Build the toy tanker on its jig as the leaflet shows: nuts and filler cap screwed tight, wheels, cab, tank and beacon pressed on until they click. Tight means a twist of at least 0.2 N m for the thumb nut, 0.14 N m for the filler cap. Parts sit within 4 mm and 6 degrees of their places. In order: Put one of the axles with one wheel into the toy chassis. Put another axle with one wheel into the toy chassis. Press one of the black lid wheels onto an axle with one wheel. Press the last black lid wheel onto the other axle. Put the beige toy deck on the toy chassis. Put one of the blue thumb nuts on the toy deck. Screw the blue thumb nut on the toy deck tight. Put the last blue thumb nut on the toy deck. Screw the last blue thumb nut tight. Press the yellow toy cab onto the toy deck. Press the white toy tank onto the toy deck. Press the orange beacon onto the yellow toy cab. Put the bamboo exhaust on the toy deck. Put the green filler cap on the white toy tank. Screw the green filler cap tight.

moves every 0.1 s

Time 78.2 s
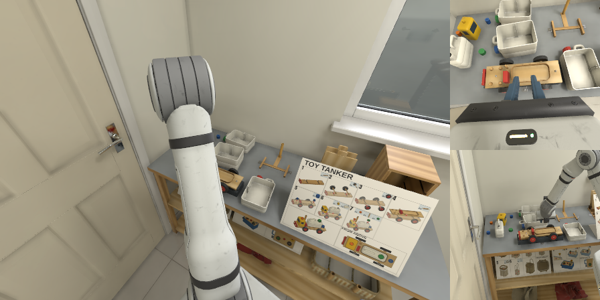C539 R482651411530577557588500453024e481531325 E449539

B504500500
B511500500
B519500500
B526500500
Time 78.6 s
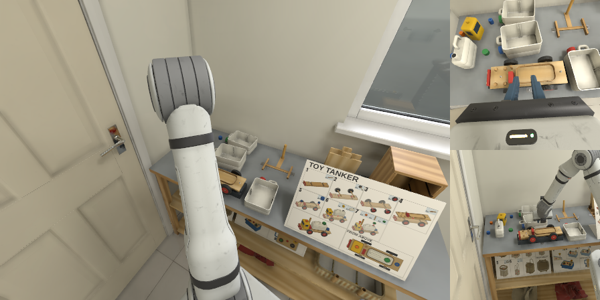C539 R482651411530576557588501453024e482531324 E449539

B533500500
B539500500
B543500499
B547500499
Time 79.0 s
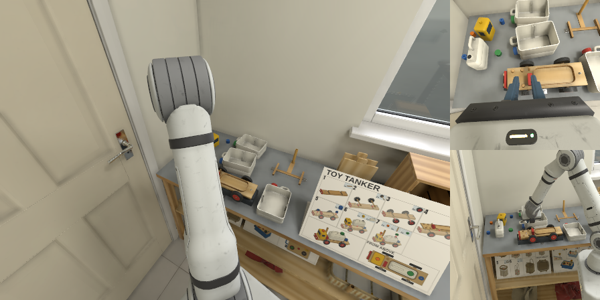C539 R482651411530576557588501453024e483531323 E449539

B549500499
B550500499
B550500499
B548500499
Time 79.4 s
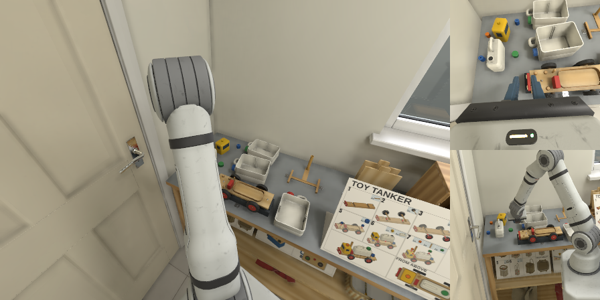C539 R482651411530577557588500453024e483531323 E449539

B544500499
B540500498
B535500498
B528500498
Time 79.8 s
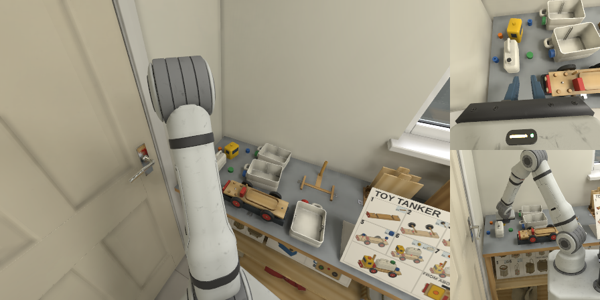C539 R482651410530577557588500453024e483531324 E449539

B521500498
B513500498
hold
hold
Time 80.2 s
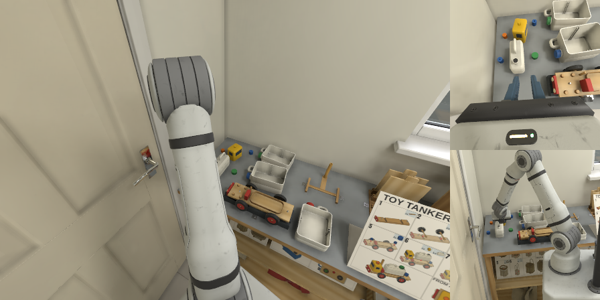C539 R482651411530576557588500453024e481531325 E449539

hold
hold
R504507507499494495503 B500500500
R509515515498487489505
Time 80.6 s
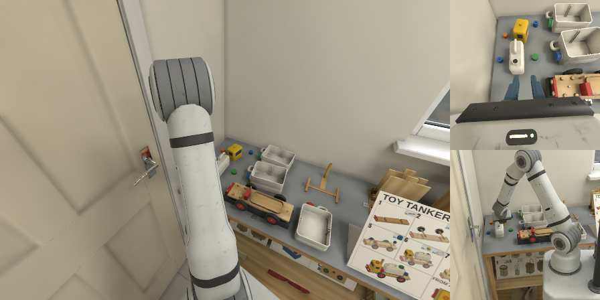C539 R483653413530575558591495459024e481532327 E449539

R512522523497480484500
R513524525497475481507
R510521522497471480500
R504516518497469480500
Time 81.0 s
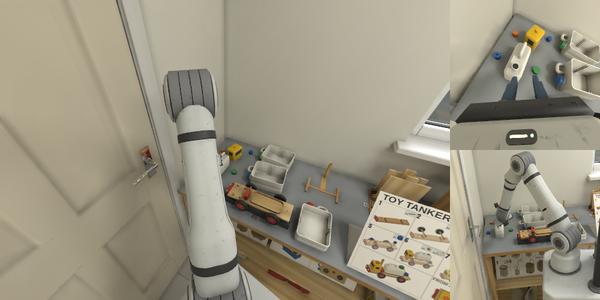C539 R488663422527570566594467496032e482540338 E449539

R498511512498468482500
R494507508498467483500
R490504504499466484500
R488501501500466485503
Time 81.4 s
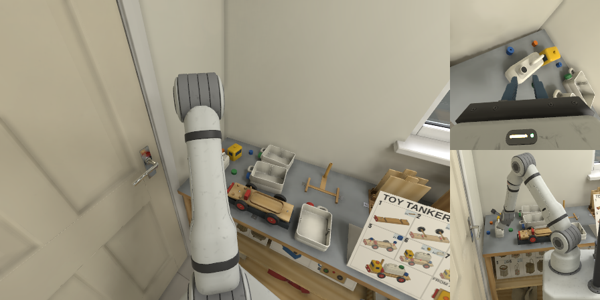C539 R485666426509567574573445540032e485543343 E449539

R485499497501466486500
R483497495501466487500
R481495493502466488500
R480493492504466488500
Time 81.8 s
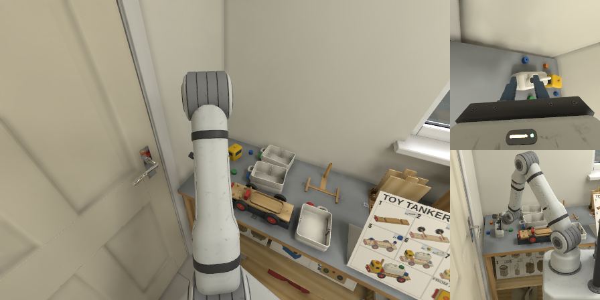C539 R477664423484565574532432566035e490541342 E449539

R479492491505466488500
R479492490506466489500
R480492491507465489500
R481493494508465488500
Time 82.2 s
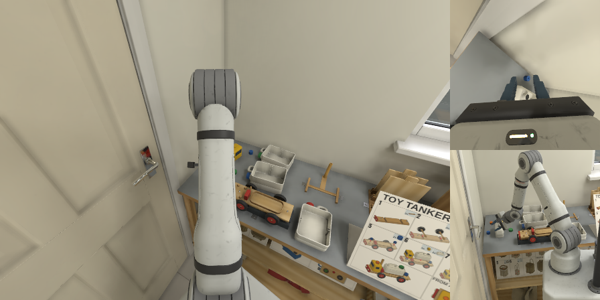C539 R469661419459563566484424563035e494540340 E449539

R483495497509465488500
R486498499509466487500
R488499502509466487500
R490500505510466487500
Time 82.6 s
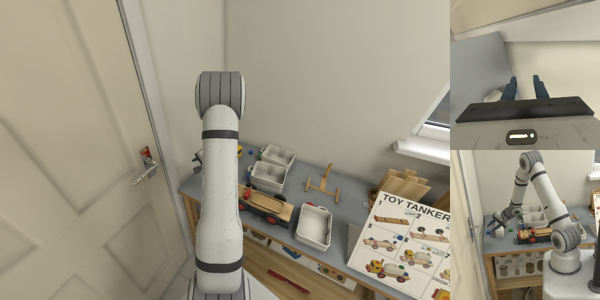C539 R463660419442565549443425533035e496542342 E449539

R494503508510467486500
R496506512511468484500
R498508517511468484500
R501510521511468483500
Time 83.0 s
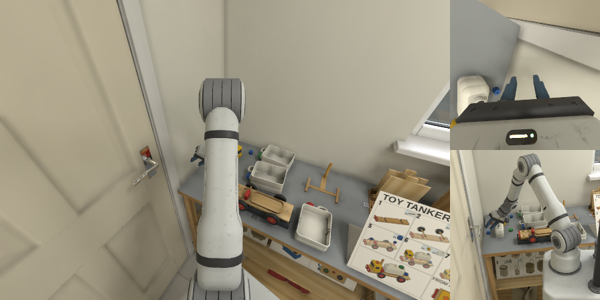C539 R462663426439573531422439487035e497547348 E449539

R506513527511469482500
R509515532512471482500
R511517535512473481500
R512516536511474481500
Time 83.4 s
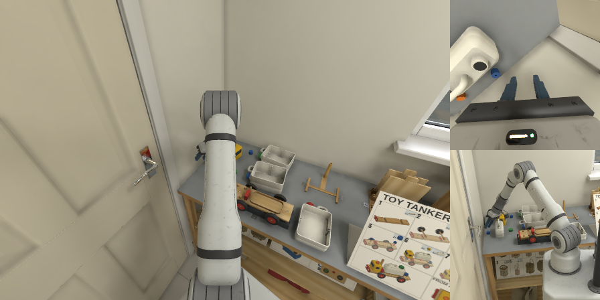C539 R465669438448583520422464448035e496557357 E449539

R511514533509477482500
R510513529508481484500
R508511524508484486500
R507508520506487488500
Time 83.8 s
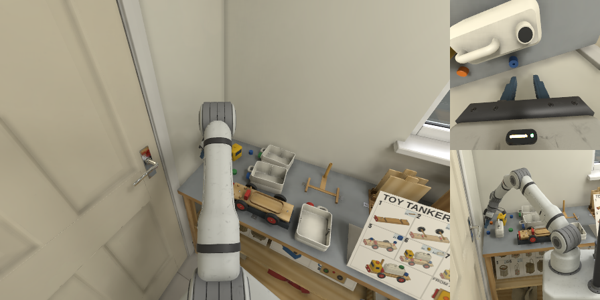C539 R469675452465592518439492421035e493568364 E449539

R506506515504490491500
R504505510503493494500
R502502506502497497500
R501500503501499498500
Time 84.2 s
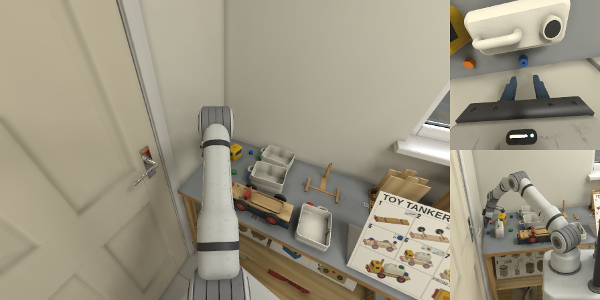C539 R471676456470594518445499416035e492572367 E449539

hold
R500500500501500500500
hold
hold
hold
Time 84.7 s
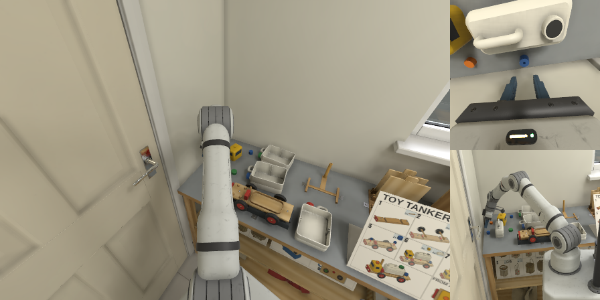C539 R471676456471594519446500416035e492572366 E449539

R501500498
R503500497499500500500
R503504498
R502509499500501500500
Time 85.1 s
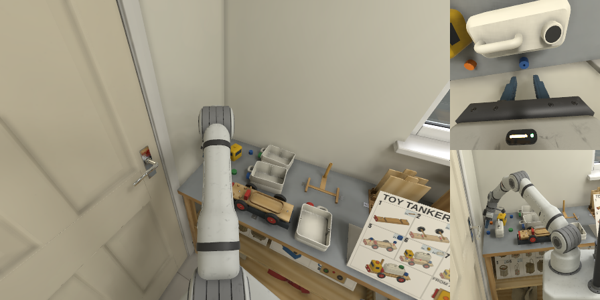C539 R472678456471594518445500416035e492572367 E449539

R501513499
R501514499500502500500
R501515499
R501516499500502500500
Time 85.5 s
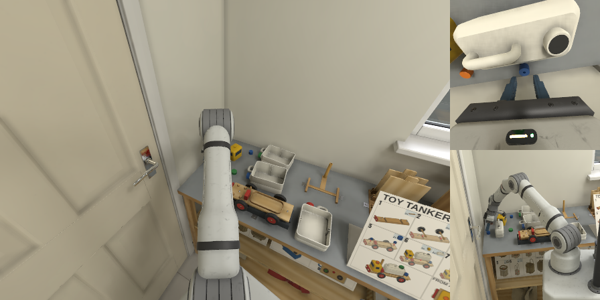C539 R472684455472594519443500418035e493575368 E449539

R501515499
R501514499500501500500
R501509499500501500500
hold
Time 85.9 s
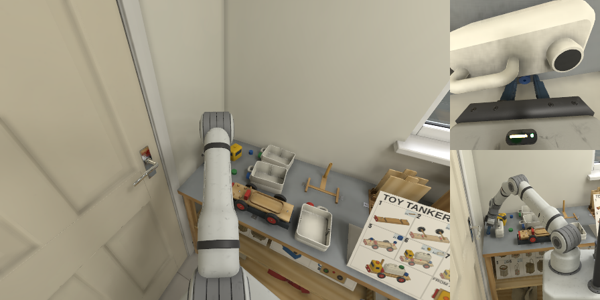C539 R473689455472594520442500419035e493578369 E449539

hold
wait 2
R500501500
R500503500
R500504500
